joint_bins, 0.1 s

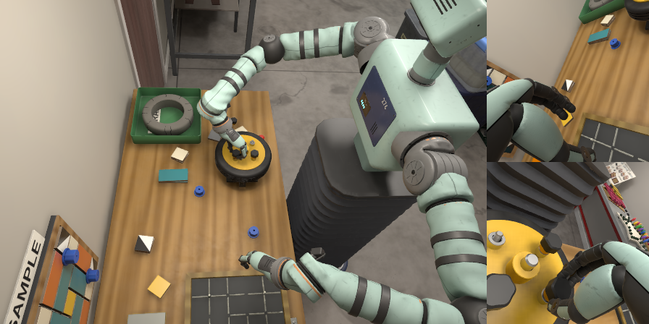R joints 67 29 -71 68 141 -97 -66, 428 -49 1008, 0 -1 -100, -77 64 -1, 21, tips 12 23 104, 20 57 105, 6 56 105. L joints 9 90 -18 114 106 -53 3, 399 376 1103, 0 0 -100, -83 56 1, 47, tips 13 -9 105, 20 -69 106, 6 -69 105. Torso joints 408. Base. Camera 522 587 1898, -11 -55 -83, -99 6 9

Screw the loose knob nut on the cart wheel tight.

122 141 128 151 104 164 160 21 128 128 128 128 128 128 128 128 128 128 128 128 128 128 128 128 149 128 128 128 128 128 128 128 128 128 128 128 128 128
